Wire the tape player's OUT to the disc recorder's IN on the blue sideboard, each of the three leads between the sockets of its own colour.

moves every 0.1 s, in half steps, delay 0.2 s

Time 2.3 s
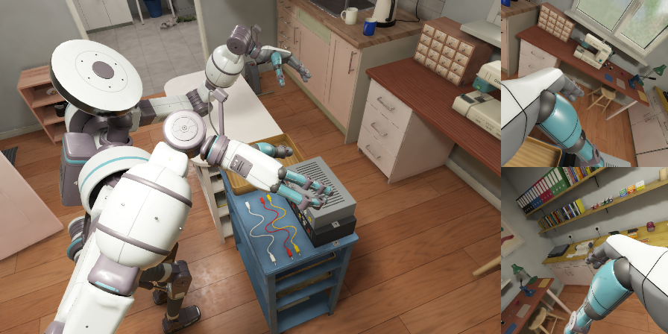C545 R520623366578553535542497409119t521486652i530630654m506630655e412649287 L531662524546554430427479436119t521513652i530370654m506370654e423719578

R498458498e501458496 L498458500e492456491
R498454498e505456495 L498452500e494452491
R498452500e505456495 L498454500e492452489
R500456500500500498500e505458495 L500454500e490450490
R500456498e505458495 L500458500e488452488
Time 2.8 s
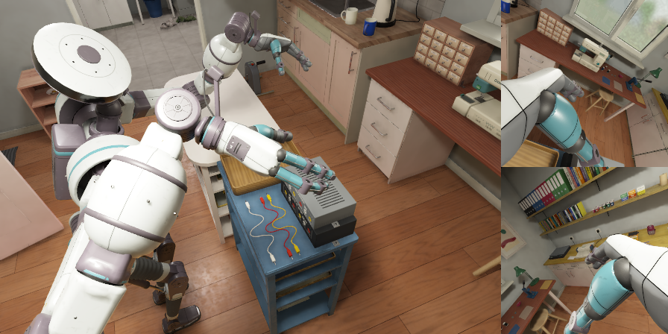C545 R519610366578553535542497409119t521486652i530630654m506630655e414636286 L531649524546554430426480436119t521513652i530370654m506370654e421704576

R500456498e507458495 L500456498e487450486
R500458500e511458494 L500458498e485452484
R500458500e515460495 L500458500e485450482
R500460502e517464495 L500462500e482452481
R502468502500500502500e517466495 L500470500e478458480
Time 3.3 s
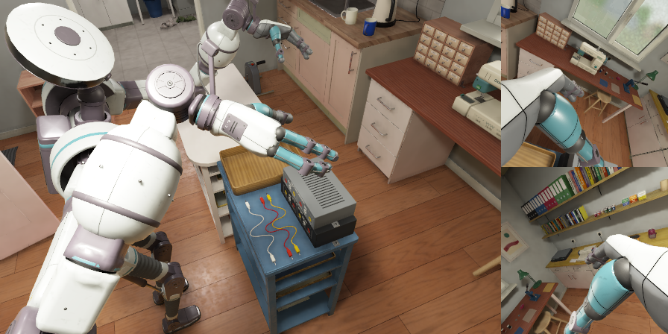C545 R519599366578552535542497409119t521486652i530630654m506630655e415627285 L531638524546554430426480436119t521513652i530370654m506370654e418694573

R505480503e517472495 L502484502498498502500e476466478
R507488503e516482497 L505496503e484480480
R507498505498500502500e513492502 L505506503500500502500e495496485
R507504503e509498503 L505514503500500502500
R502500502
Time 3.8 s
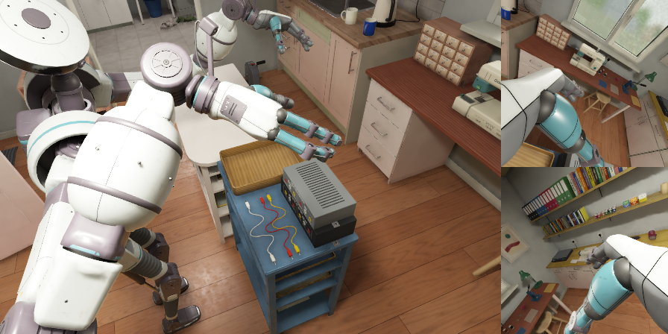C545 R520592367578553535542498409119t521486652i530630654m506630655e420619284 L531631524546554430427479435119t521514652i530370654m506370654e413684568

hold
hold
hold
R498496498 B499499499
B496495498
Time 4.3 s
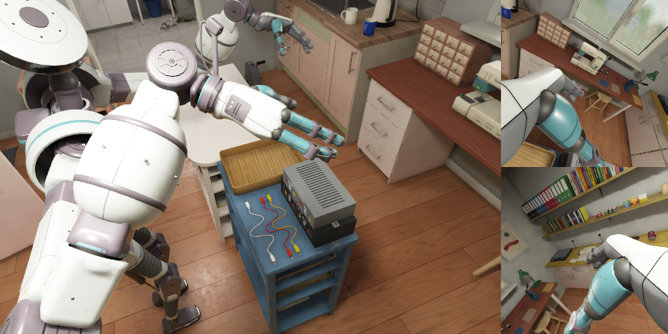C545 R521593367577554534542497409119t521486652i530630654m506630655e421619284 L532634525546554430427478435119t521514652i530370654m506370654e413685567

B492490497
B488485495
B484480493
B480475492
B476472491
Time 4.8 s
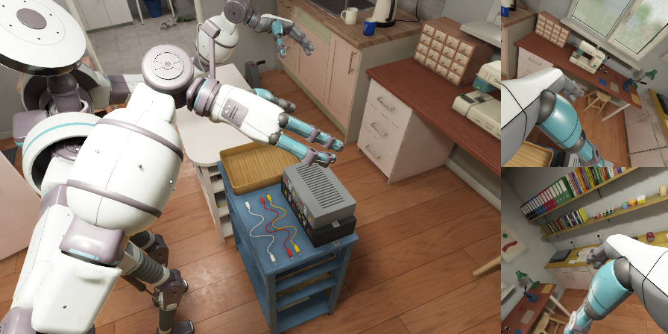C545 R519593360577554533541497409119t521486652i530630654m506630655e417619276 L532634518545554429426478436119t521514652i530370654m506370654e413685558

B474469490
B472466488
B471464488
B469463487
B468462487
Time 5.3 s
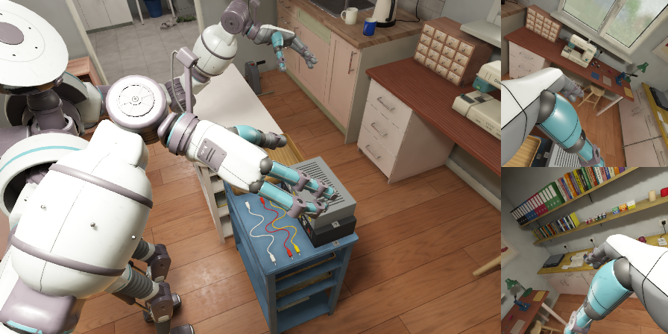C545 R512593337578554531538497408119t521486652i530630654m506630655e409619258 L530633494543554428424478439119t521514652i530370654m506370654e413685540

B468462487
B470463487
B471464488
B472466489
B474469490
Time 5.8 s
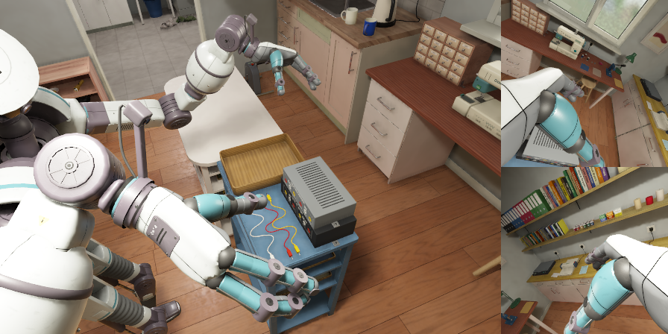C545 R500593300580554527533497406119t521486652i530630654m506630655e392619225 L527633456539554426421478443119t521514652i530370654m506370654e412685507

B477473490
B481476491
B484480493
B488485495
B492490497
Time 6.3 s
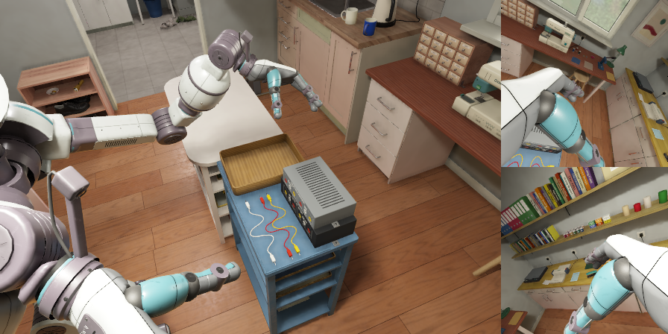C545 R492593278581554524530498405119t521486652i530630654m506630655e382619209 L523633433537554424419478445119t521514652i530370654m506370654e411685490

hold
hold
hold
hold
hold
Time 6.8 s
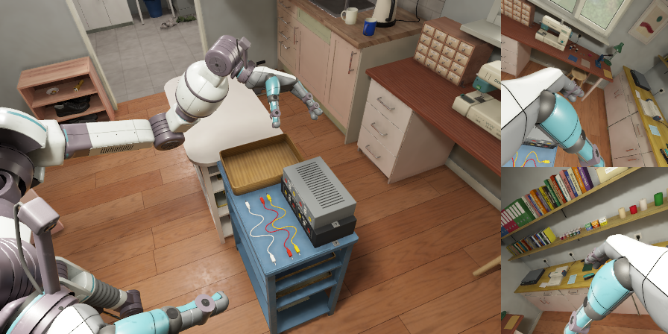C545 R489593271581554524529498404119t521486652i530630654m506630655e379619203 L522633425536554424419478446119t521514652i530370654m506370654e410685484

hold
hold
hold
hold
hold
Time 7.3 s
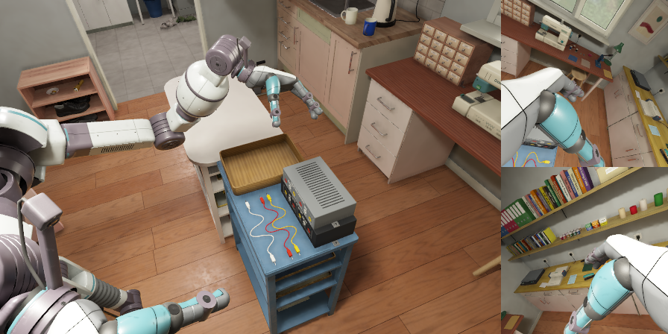C545 R489593271581554523529497404119t521486652i530630654m506630655e379619203 L522633426536554424419478446119t521514652i530370654m506370654e410685484

E512498
E538493
E573487
E604481
E621478
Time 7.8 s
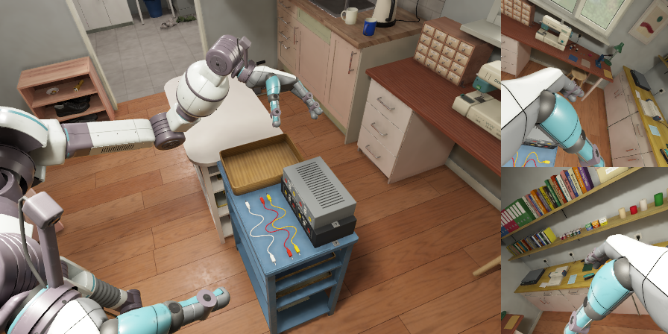C545 R489593271581554523529497404119t521486652i530630654m506630655e379619203 L522633426536554424419478446119t521514652i530370654m506370654e410685484

E621478
E602482
E568488
hold
hold
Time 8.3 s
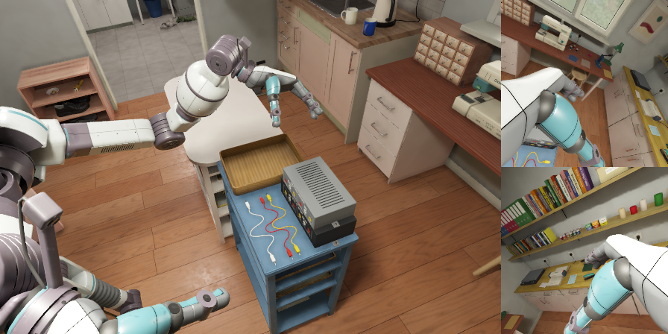C545 R489593271581554523529497404119t521486652i530630654m506630655e379619203 L522633426536554424419478446119t521514652i530370654m506370654e410685484

hold
hold
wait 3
Ri499500500m500495500
Ri496500500m500471496
Ri494500499m501438475
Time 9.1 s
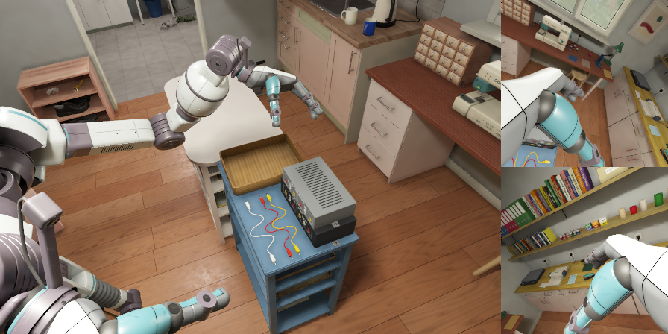C545 R489593271581554523529497404119t521486652i530630654m506630655e379619203 L522633426536554424419478446119t521514652i530370654m506370654e410685484

Ri493500499m502438452
Rm502461449
Rm502485469
Rm501496489
Rm500498493
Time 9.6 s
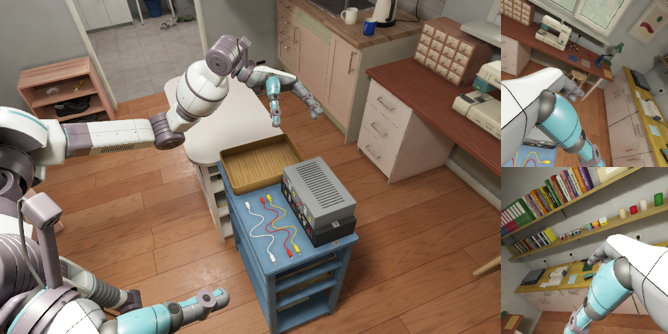C545 R489593271581554523529497404087t521486652i522629653m508557603e379619203 L522633426536554424419478446119t521514652i530370654m506370654e410685484

hold
Lm500501500
Li498500500m500515501
Li495500500m500553484
Li493500499m502569455
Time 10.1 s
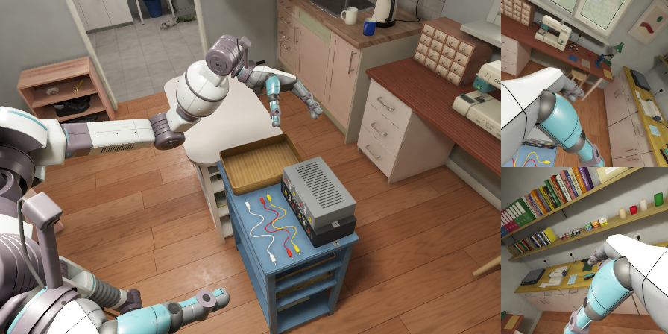C545 R489593271581554523529497404086t521486652i522630653m508554593e379619203 L522633426536554424419478446119t521514652i530370654m506370654e410685484

Li494500499m503552446
Lm502521461
Lm501505484
Lm500502492
Lm500500495
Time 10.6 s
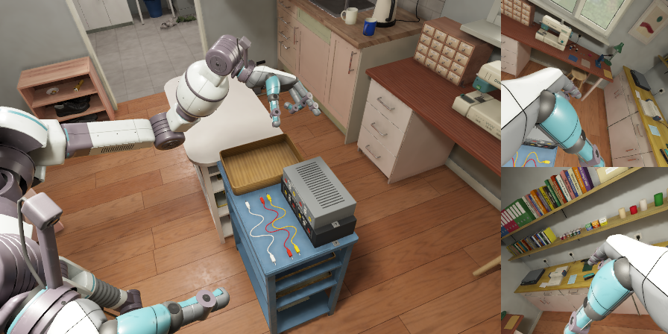C545 R489593271581554523529497404086t521486652i522630653m508554593e379619203 L522633426536554424419478446085t521514652i522371653m508445599e410685484

hold
hold
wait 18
R502506510499496502500t500503501i500490502 L499514497t500497501i500510502
R505514524499492502500t500506501i500487502 L497528497501502498500t500494501i500513502
R508526541498490504500t500509501i500486501 L494550493502504496500t500491501i500514501
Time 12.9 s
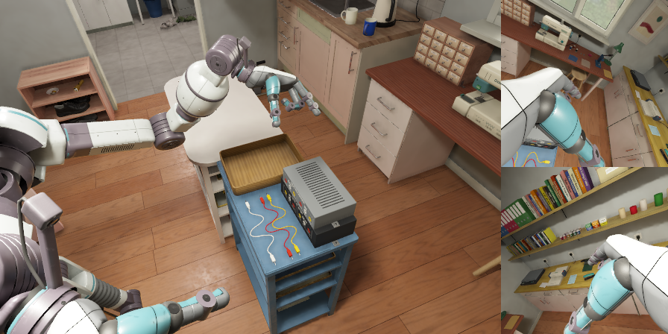C545 R489593271581554523529497404086t521486652i522630653m508554593e379619203 L522633426536554424419478446085t521514652i522371653m508445593e410685484

R510534555497488503500t500510500i500489500 L493566492t500490500i500511500
R514544572497486503500t500510500i500490500 L491590490501502498500t500490500i500511500
R515550584498486504500t500510500i500490500 L492604490503504497500t500490500i500511500
R517554589498486505500t500510500i500489500 L490610489503504497500t500490500i500511500
R518556591498486505500t500511500i500489500 L490610487502504496500t500489500i500510500
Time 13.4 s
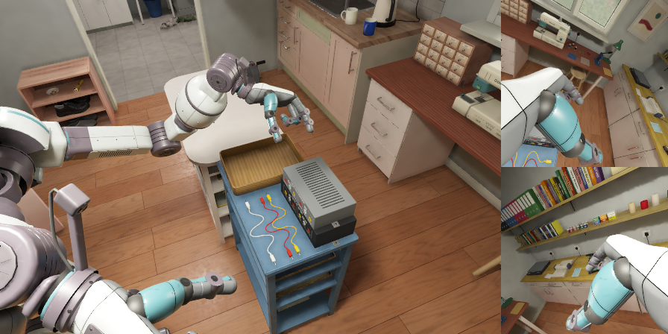C545 R491600283577556530538496408062t522499653i522610654m508554593e387622204 L521647424535554424417480448062t522501653i522391654m508445593e404695484

R518556591497486503500t500511500i500489500 L490610487502504496500t500489500i500510500e444562497
R516556591497486503500t500511500i501489500 L490610487502504496500t499489500i500511500e444558497
R516554591498486504500t500511500i501489500e598562555 L490608489502504496500t500489500i501511500e444554493
R516554591498486505500t500510500i501489500 L490610489t500490500i501511500e446554489
R516554591498486504500t500510500i500496500 L490610489502502496500t500490500i500504500
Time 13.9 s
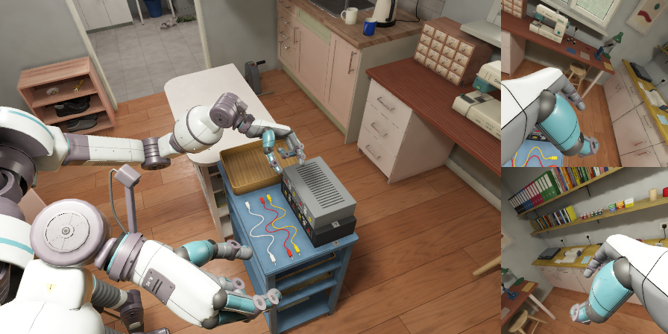C545 R495615307571560538550495413038t522516653i522593655m508554593e415638214 L518676421534556424415485450037t521484653i522408654m508445593e390712483

R516558592497486503500t500510500i500496500 L491614490502504496500t500490500i500504500
R516556591497486503500t500510500i500497500 L494610489502504496500t500490500i500503500
R516554591498486505500t500505499i501492499m500500499 L495610491502504496500t501495499i501508499m500500499
R516556591498486505500t500499500i500499500m501500500e555540562 L495612491t500501500i500501500m500501500
R516556591498484504500t500501500 L497612492503502497500t500499500
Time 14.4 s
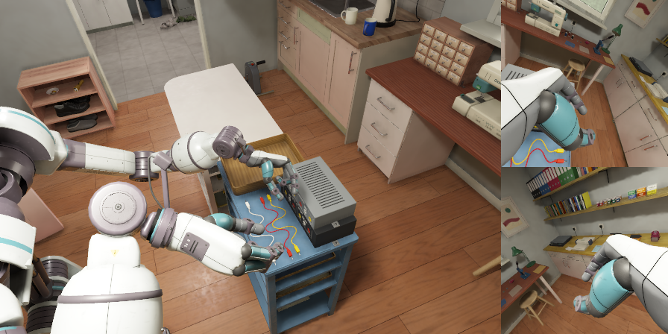C545 R499629332564563545561495421017t522531653i523583655m508554593e437653231 L516705418533556424413488453017t521469653i523418655m508445593e376725479

R516554591498484504500t500504499i500497499 L499610493503502497500t500496499i500503499e464526488
R516556591498486504500t501516496i502485496m500500497 L499612493502504496500t501485496i502515496m500500497e467522490
R516556591497486503500t500501500i500501500m499500500 L501612494502504496500t500499500i500498500m500499500e473520486
R516554591497486503500t500503500i500499500m499500500 L503612497502502496500t500498500i500500501m500500499e479518484
R516554591498486504500t499493502i498509502m500500502 L508610497502502496500t499506502i498491502m500500501
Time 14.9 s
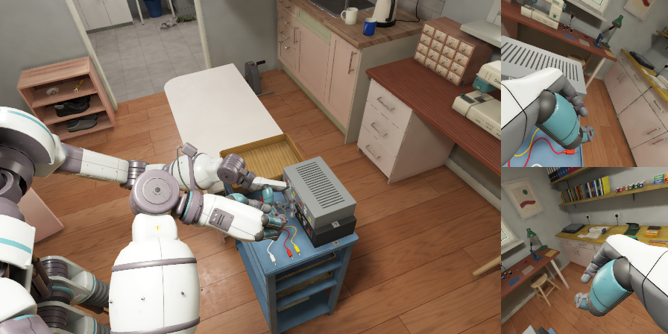C545 R503644356554567551571496429006t522538652i524575653m509554592e450664247 L515734415532556424411491456005t522462652i524426653m508446592e366733475

R516556591498486504500 L512608499502502496500
R516556591498486504500i499505501e524532559 L513588501503502497500m500500501
R516556591498486504500e522528558 L512566503503502497500
R516554591498486504500e520528559 L511542505502502496500
R516556591498486504500e517532560 L507530503501502498500
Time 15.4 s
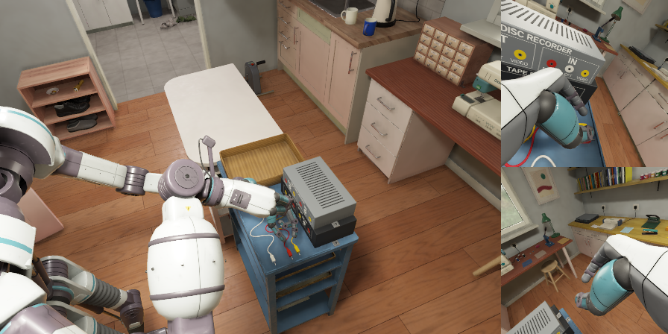C545 R507659380545570555579497439012t521535653i523580654m509554593e458673265 L517762415532557424409494458011t521464653i523420654m508446593e364736472

R516554591498484504500e515530559
R515554588498484504500e512526556
R514546572498486504500
R510532555498488504500 L500500500
R509522535499488502500
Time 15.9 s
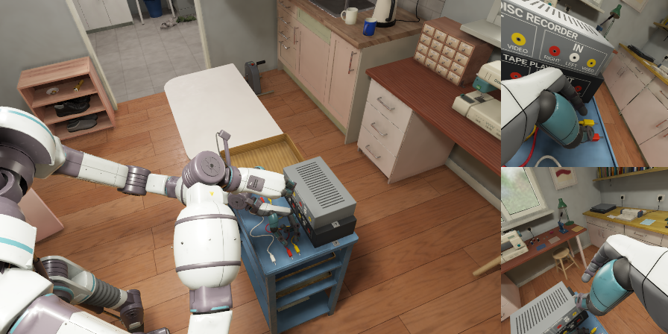C545 R510673404535573559587499450012t521535653i523581655m509554593e463680281 L519769416531557424409496459011t521465653i523420654m508446593e365736471

R506514520499490502500
R503506508
hold
hold
L507504499
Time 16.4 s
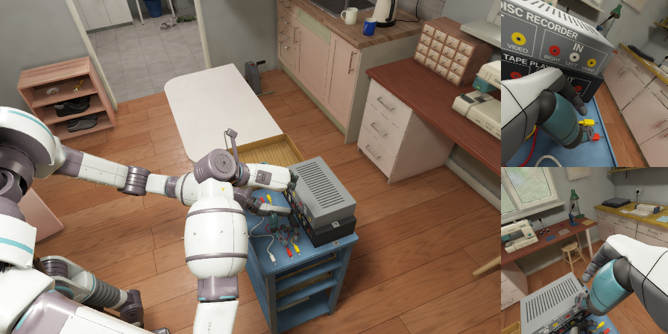C545 R512679414528575560591500458012t521535653i523581655m509554593e464683286 L519769415531557424409496459011t521465653i523420654m508446593e365736471

L516508494
L525514489
L529520489500498500500
L524520491
L515518496
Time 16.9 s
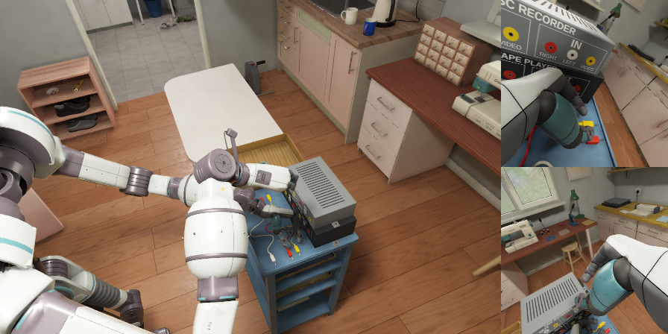C545 R512679414528575561591500458012t521535653i523581655m509554593e464683286 L523772414532557424409496459011t521465653i523420654m508446593e370735469

L505514498503498499500
L503510499
L500506500500498500500
L500502500
L496500498
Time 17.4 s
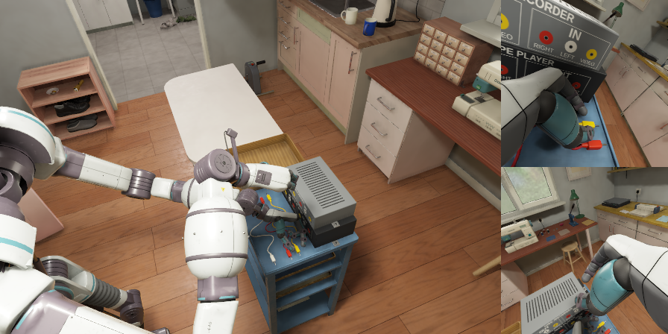C545 R512679414528575561591500458012t521535653i523581655m509554593e464683286 L526775413533557425409497458011t522465653i523420654m508446593e372735466

L493500497
Lt500500501
hold
L504500502t499501501
L505502502t499501500
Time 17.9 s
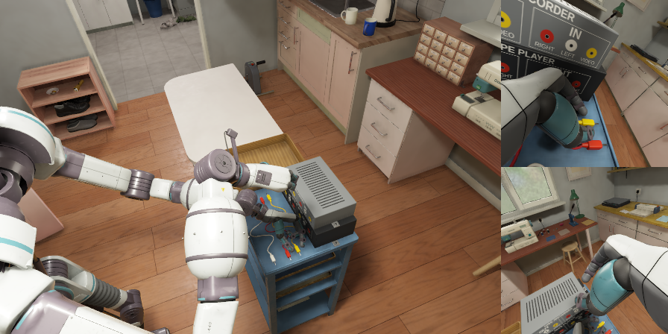C545 R512679414528574561591500458012t521535653i523581655m509554593e464683286 L525775413533557425410496458011t522464654i523420654m508446593e370736466

L504504502
L502508501
hold
L500508500t498498499
Li500498501
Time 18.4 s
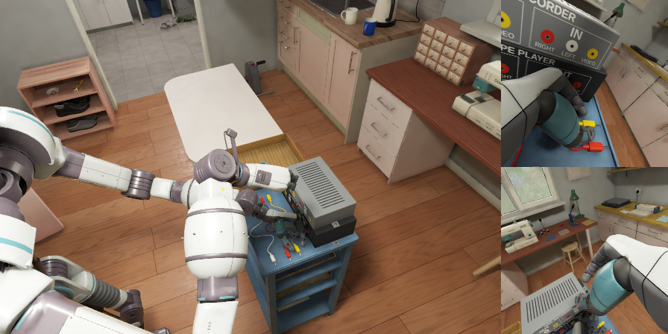C545 R512679414528574561591500458012t521535653i523581655m509554593e463683286 L525775413533557425409496458013t522466654i523420654m508446593e371736466

hold
Lt498497500i500499501
Lt499495500i500503500
Li500504500
L501508498t499494500i500505500
Lt498495500i500505500
Lt498495500i500505500
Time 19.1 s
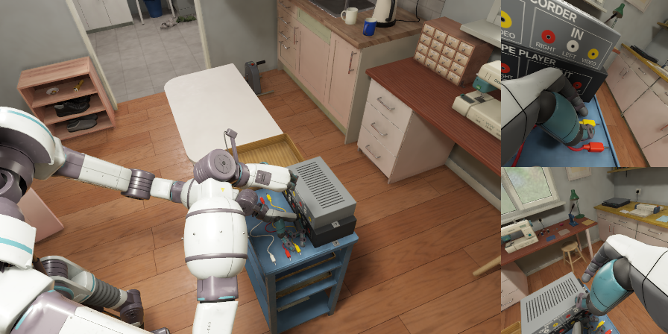C545 R512679414528575561591500458012t521535653i523581655m509554593e463683286 L525775413533557425410497457007t523462654i524422655m508446593e371736466

Lt498494500i500506500
Lt498493499i500506499
Lt498497499i500503499
Lt498491497i501509497m500500498
Lt499485495i502515495m500501496
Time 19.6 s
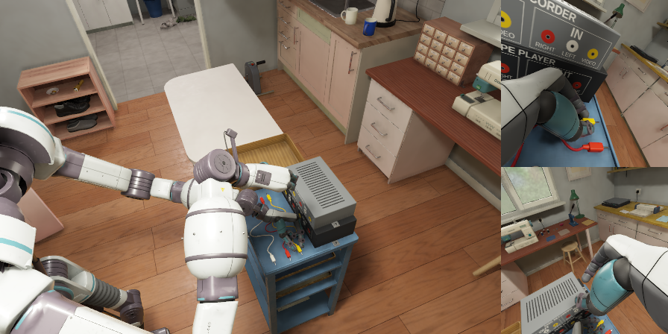C545 R512679414528574561591500458012t521535653i523581655m509554593e463683286 L525775413533557425410497457000t523457654i524427656m508446593e371736466

Lt500481493i503519493
Lm500500496
Lt500482494m500500496
Lm500500496
Lm500500496
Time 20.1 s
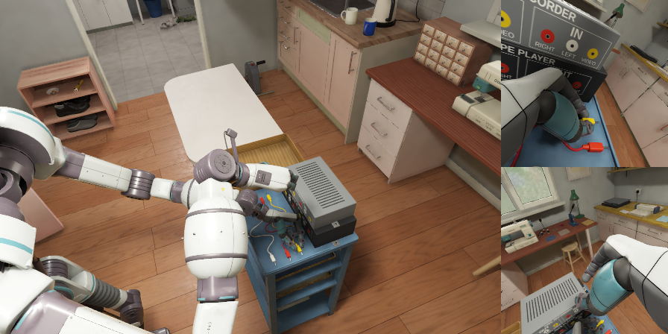C545 R512679414528574561591500458012t521535653i523581655m509554593e464683286 L525775413533557425410497457000t523456653i524428655m508446588e371736466

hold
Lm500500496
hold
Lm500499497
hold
